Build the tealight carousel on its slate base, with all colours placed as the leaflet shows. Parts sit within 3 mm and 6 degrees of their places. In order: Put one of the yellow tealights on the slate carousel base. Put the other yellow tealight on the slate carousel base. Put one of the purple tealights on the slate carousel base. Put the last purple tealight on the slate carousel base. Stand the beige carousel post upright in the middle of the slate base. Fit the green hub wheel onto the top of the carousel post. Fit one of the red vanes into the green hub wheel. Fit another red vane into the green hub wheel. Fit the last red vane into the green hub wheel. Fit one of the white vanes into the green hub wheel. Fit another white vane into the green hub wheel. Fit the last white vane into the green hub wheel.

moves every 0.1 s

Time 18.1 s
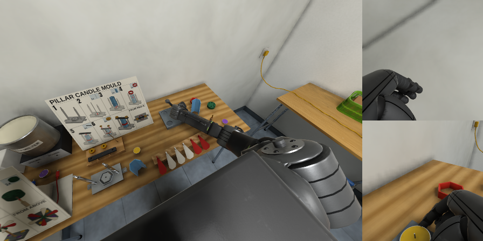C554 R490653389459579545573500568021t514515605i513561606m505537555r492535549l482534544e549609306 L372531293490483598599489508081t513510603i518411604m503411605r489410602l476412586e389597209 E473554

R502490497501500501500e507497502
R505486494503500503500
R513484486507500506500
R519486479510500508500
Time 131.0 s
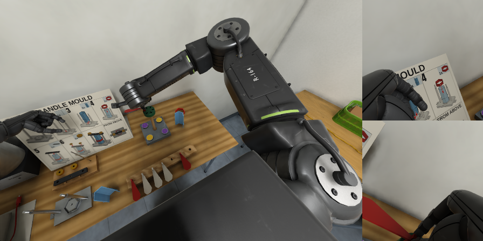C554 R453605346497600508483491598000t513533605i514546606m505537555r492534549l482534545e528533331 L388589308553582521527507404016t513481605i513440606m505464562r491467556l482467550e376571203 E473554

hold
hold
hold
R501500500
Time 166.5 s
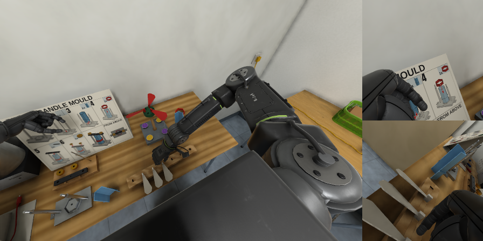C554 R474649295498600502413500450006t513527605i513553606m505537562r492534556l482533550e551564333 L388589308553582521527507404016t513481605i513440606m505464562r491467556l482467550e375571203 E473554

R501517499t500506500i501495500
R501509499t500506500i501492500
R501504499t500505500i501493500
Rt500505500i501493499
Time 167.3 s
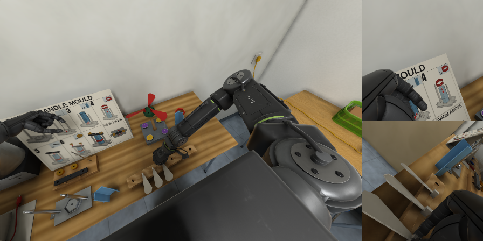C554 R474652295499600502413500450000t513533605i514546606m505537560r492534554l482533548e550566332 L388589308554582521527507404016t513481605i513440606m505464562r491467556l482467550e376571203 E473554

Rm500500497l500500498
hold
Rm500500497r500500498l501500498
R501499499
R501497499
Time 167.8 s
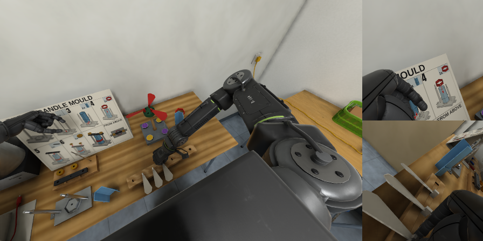C554 R474652295499600502413500450000t513533605i513546606m505537556r492534551l483533546e550566332 L388589308553582521527507404016t513481605i513440606m505464562r491467556l482467550e376571203 E473554

R501494499m500501498r500501498l500501499
R501490499
R501485499
R501481499
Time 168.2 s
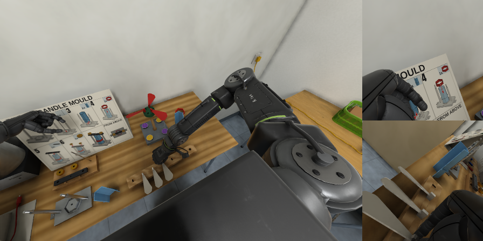C554 R474649295499600502413500450000t513533605i513546606m505538555r492534550l482534545e550565333 L388589308554582521527507404016t513481605i513440606m505464562r491467556l482467550e376571203 E473554

R500475503
R498468508501501500500r499501499l500500499
R495460518502504501500e502463504
R491452527504508501500e506463502
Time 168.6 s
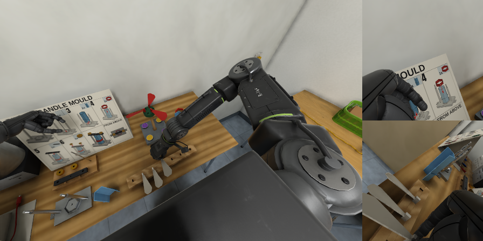C554 R473638299499600504412501452000t513533605i513546606m505538555r491535549l482534544e552557334 L388589308554582521527507404016t513481605i513440606m505464562r491467556l482467550e375571203 E473554

R487448536506513501500e509463500 Le500501501
R485445540507516501500e511466499
R485446543507518501500e509468498
R484446545508518501500
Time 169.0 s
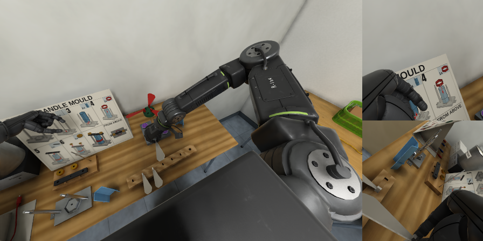C554 R468621312499599511405502469000t513533605i513546606m505538555r491535549l482534544e555546334 L388589308554582521527507404016t513481605i513440606m505464562r491467556l482467550e375571203 E473554

R483447546508518501500
R482448547509518501500
R482450548508518502500
R482452549508518502500e491477497
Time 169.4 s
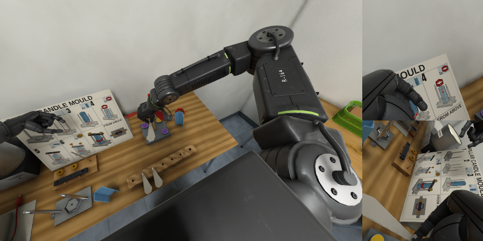C554 R462604328501598520401503489000t513533605i513546606m505538555r491535549l482534544e555537333 L388590308553582521527507404016t513481605i513440606m505464562r491467556l482467550e375571203 E473554

R483462546507516502500e489482498
R486478540506512501500e486489499
R490493529
R495503516502503500500
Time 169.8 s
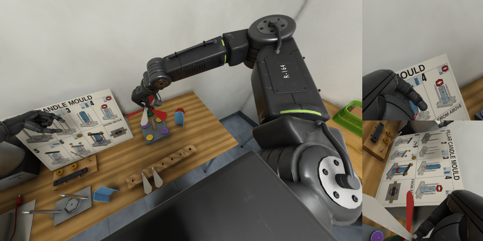C554 R457596341503597525400503502000t513533605i513546606m505538555r491535549l482534544e551532332 L388589308553582521527507404016t513481605i513440606m505464562r491467556l482467550e376570203 E473554

R499505507
R501504501
hold
hold
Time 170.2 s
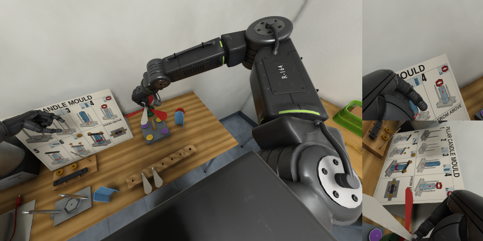C554 R457598342503597525400503502000t513533605i513546606m505538555r491535549l482534544e551532332 L388589308553582521527507404016t513481605i513440606m505464562r491467556l482467550e375570203 E473554

hold
hold
R501502499499501502500
R502505499498501503500
R503508499497502504500
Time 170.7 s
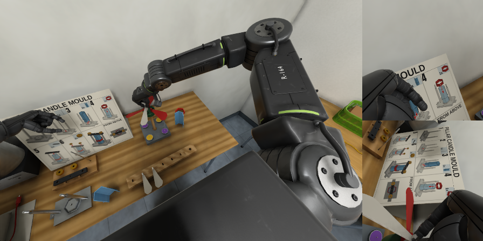C554 R457599342501597524400501503000t513533605i513546606m505538555r491535549l482534544e551533332 L388589308554582521527507404016t513481605i513440606m505464562r491467556l482467550e376570203 E473554

R503509500496502505500
R503509500496502504500
R501506500
R501505499
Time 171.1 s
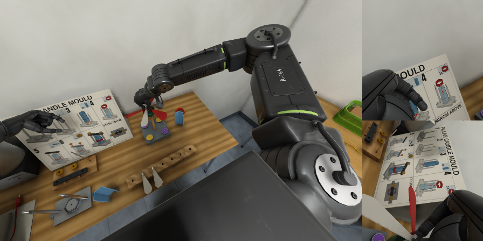C554 R457601342498598520400497505000t513533605i513546606m505538555r491535549l482534544e553536333 L388589308553582521527507404016t513481605i513440606m505464562r491467556l482467550e375570203 E473554

R500504499
R500504498
R499503498
R500503497
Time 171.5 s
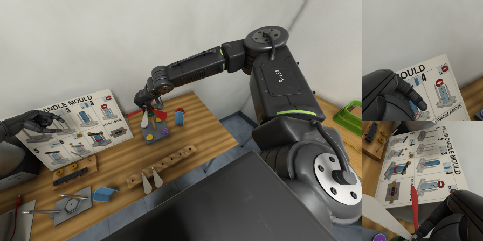C554 R457603341498598520400497505000t513533605i513546606m505538555r491535549l482534544e552537333 L388589308553582521527507404016t513481605i513440606m505464562r491467556l482467550e375570203 E473554

R500502497
R500502497
R501502498499500500500
R501502501493500500500
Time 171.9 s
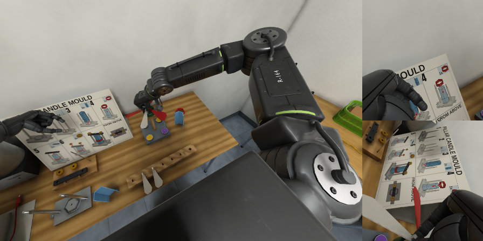C554 R457604341498598520400497505000t513533605i513546606m505538555r491535549l482534544e552538333 L388589308553582521527507404016t513481605i513440606m505464562r491467556l482467550e375570203 E473554

R502501505487500500500
R502501508482500500500
R502500509481500501500e499508501
R501500506485500501500
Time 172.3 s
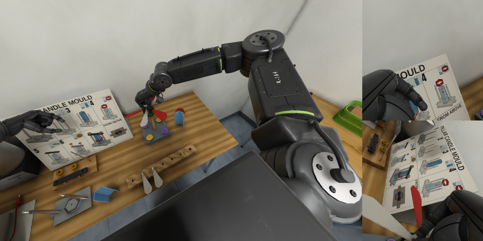C554 R457604343498600501400498506000t513533605i513546606m505538555r491535549l482534544e552539333 L388589308553582521527507404016t513481605i513440606m505464562r491467556l482467550e375570203 E473554

R501499503
Rt502510496i502491497
hold
hold
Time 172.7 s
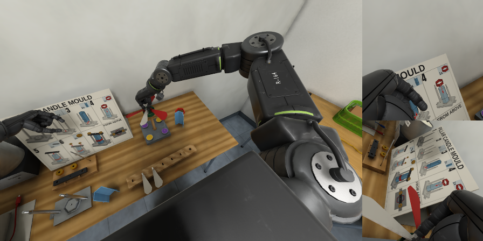C554 R457604343498600496400498506000t513533605i514546606m505538555r491535549l482534544e552540333 L388589308553582521527507404016t513481605i513440606m505464562r491467556l482467550e375570203 E473554

hold
hold
hold
R502501499501501502500
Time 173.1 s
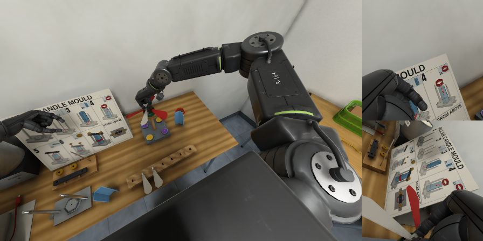C554 R457604343498600496400498506000t513533604i514546606m505538555r491535549l482534544e552540333 L388589308553582521527507404016t513481605i513440606m505464562r491467556l482467550e375570203 E473554

R502502498502502503500
R503503498502502504500
R503503498502502503500
R502503498501503503500
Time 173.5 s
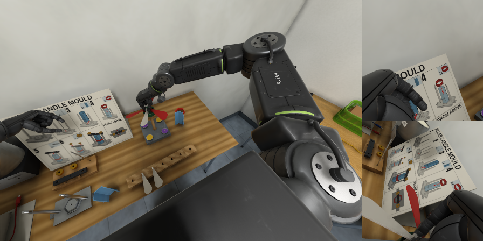C554 R457605343494600498400494508000t513533604i514546606m505538555r491535549l482534544e553540333 L388589308553582521527507404016t513481605i513440606m505464562r491467556l482467550e375570203 E473554

R501502499500505501500
R499500499500509501500
R499499499500514500500
R498499499500519500500
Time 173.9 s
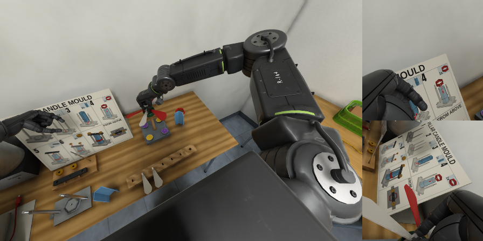C554 R457606343493600499402493516000t513533604i514546606m505538555r491535549l482534544e553539333 L388589308553582521527507404016t513481605i513440606m505464562r491467556l482467550e375570203 E473554

R498499499500522500500
R497500500500525500500
R497499501501526500500
R496499501501526500500
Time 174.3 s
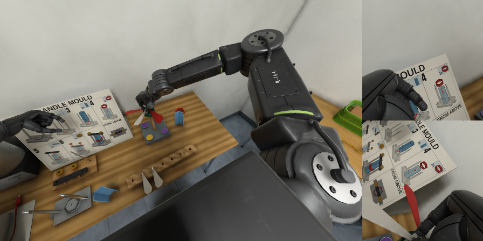C554 R456606343494600501411494545000t513533604i514546606m505538555r491535549l482534544e551539333 L388589308553582521527507404016t513481605i513440606m505464562r491467556l482467550e375570203 E473554

R497499501501526501500
R497499501500526501500
R498500502500526501500e484505502
R498499502500526500500
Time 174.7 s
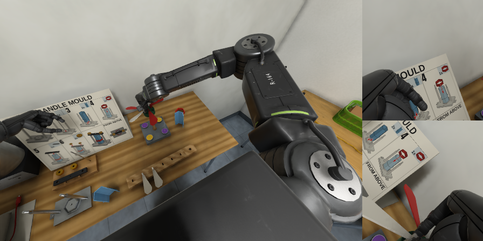C554 R454606344494600503428493569000t513533604i514546606m505538555r491535549l482534544e548542334 L388589308553582521527507404016t513481605i513440606m505464562r491467556l482467550e375571203 E473554

R498499502500526500500t503510497
R498499502500526500500
R498499503501526500500e477502500
R499500503501525500500e475498499
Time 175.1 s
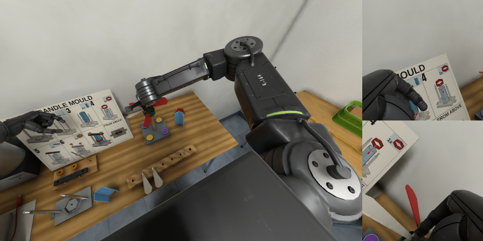C554 R453606345495600505451493587000t514534605i514547606m505538555r491535549l482534544e541543334 L388589308553582521527507404016t513481605i513440606m505464562r491467556l482467550e376570203 E473554

R499500503501525500500e472488497
R499500502500523500500e470482495
R500499502500521500500e472480494
R500499501500515499500
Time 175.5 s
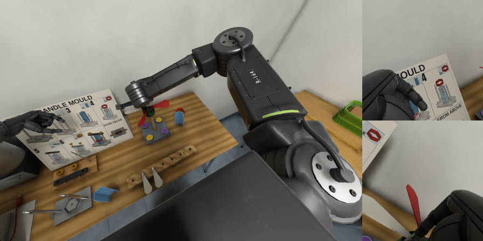C554 R453606346496600506475493597000t514534605i514547606m505538555r491535549l482534544e533538333 L388589308553582521527507404016t513481605i513440606m505464562r491467556l482467550e376570203 E473554

R501499501500511499500e483487495
R501501500
R502503501t501507498i500492498e492492497
Rt500502499i500497499e495495498
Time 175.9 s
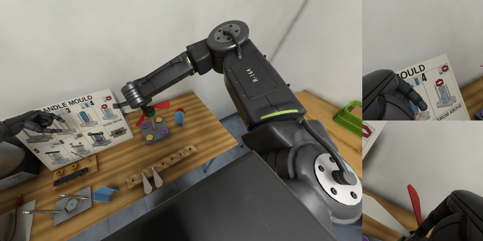C554 R453607347497600506482494598000t514533605i514547606m505538555r491535549l482534544e528535332 L388589308553582521527507404016t513481605i513440606m505464562r491467556l482467550e376570203 E473554

Rt500499500i500501500
hold
R502500499t500498500i500502500
Rt500498500i500502500
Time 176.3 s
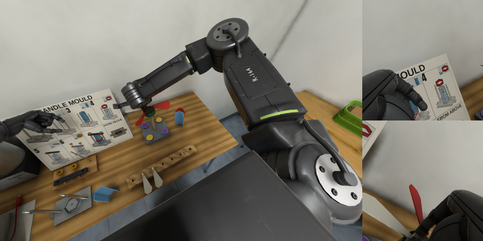C554 R453607347497600506481494598000t513531605i514549607m505538555r491535549l482534544e528534332 L388589308554582521527507404016t513481605i513440606m505464562r491467556l482467550e376570203 E473554

Rt500494500i499506500m500500501r500500501l500500501
Rt500495500i499505499m500501503r500498503l500499503
Rt500497500i499503499m500499505
Ri499500499m500499505r500498503l500500503
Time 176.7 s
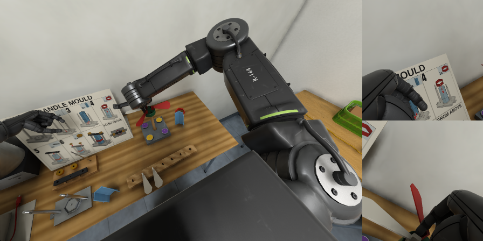C554 R453607347497600506481494598006t513527605i513553606m505537558r491533552l482533547e528534332 L388589308554582521527507404016t513481605i513440606m505464562r491467556l482467550e376570203 E473554

Rm500500502r500500502l500500502
Ri500499500m500500502r500500502
Rt499500500l500500501
Rm500499502r500500502l501500501
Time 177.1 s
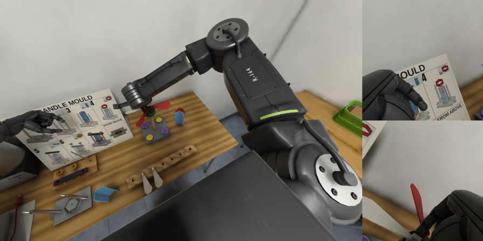C554 R453607347497600506481494598005t513527605i513552605m505537561r491533554l481533549e528534332 L388589308554582521527507404016t513481605i513440606m505464562r491467556l482467550e376570203 E473554

hold
Rm500500501
Rl500500501
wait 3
R502499500
hold
hold
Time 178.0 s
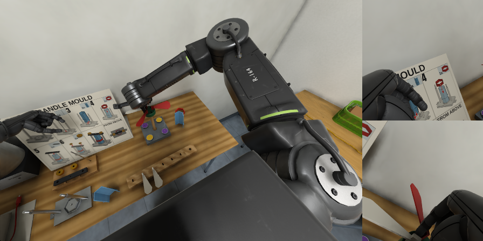C554 R453607347497600506481494598005t512527605i513552605m505537562r492533555l482533550e528534332 L388589308554582521527507404016t513481605i513440606m505464562r491467556l482467550e376570203 E473554

R502500499
R502498499
R502494499e498493498
R503484498501499500500t500498500i499502500e502486497
R504473495501496500500e507476495
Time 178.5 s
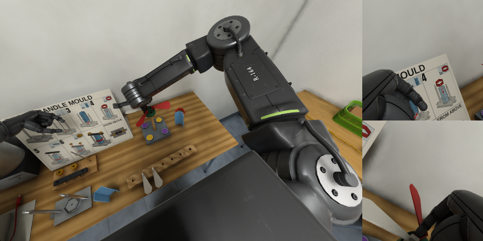C554 R453606346497600506481494598005t512526605i513552605m505537562r491533555l482533550e528532331 L388589308554582521527507404016t513481605i513440606m505464562r491467556l482467550e376570203 E473554

R510470489501491500500i500502500e515473495
R517477481501484499500i500501500e523476496
R522490475502479498500
R524502473503475497500
